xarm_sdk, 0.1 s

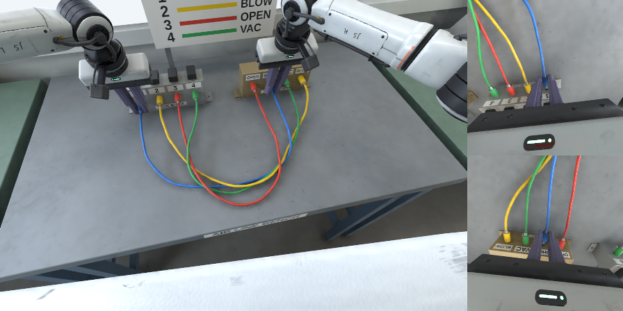R 635 -180 56, 24 2 -97, -9 100 0, 14. L 602 188 57, 24 2 -97, -9 100 0, 14. Base. Head -7 57. Camera 139 -8 499, 54 -6 -84, -12 -99 0
right.set_servo_cartesian([634.6, -180.0, 56.3, -179.9, 14.2, -174.9])
right.set_gripper_position(96)
left.set_servo_cartesian([602.0, 188.4, 57.1, 179.9, 14.3, -174.7])
left.set_gripper_position(96)
base.move(0.0, 0.0, 0.0)
head.move(-6.9, 57.3)

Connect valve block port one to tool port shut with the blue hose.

right.set_servo_cartesian([646.8, -179.2, 57.1, -179.9, 14.4, -174.9])
right.set_gripper_position(0)
left.set_servo_cartesian([613.7, 189.4, 57.6, 180.0, 14.3, -174.7])
left.set_gripper_position(3)
base.move(0.1, 0.0, 0.0)
head.move(-6.8, 57.2)
